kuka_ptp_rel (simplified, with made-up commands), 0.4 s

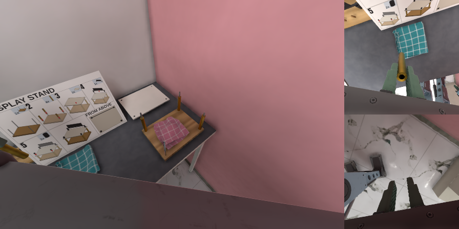R joints 31 48 -105 87 3 -38 99, 64 -316 502, 0 -1 -100, -1 -100 1, 22. L joints 100 113 -67 131 103 -100 36, 229 497 1092, 0 1 -100, 29 -96 0, 17. Torso joints 472. Base. Head 8 50. Camera 145 11 1388, 64 9 -77, 14 -99 0

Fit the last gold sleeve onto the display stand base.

R: PTP_REL {A1 -0.08, A2 -0.07, A3 -0.01, A4 -0.16, A5 -0.01, A6 0.09, A7 0.03}
L: PTP_REL {A1 -1.34, A2 -16.73, A3 4.93, A4 8.45, A5 2.45, A6 -1.37, A7 19.25}
L: GRIP(0.0)
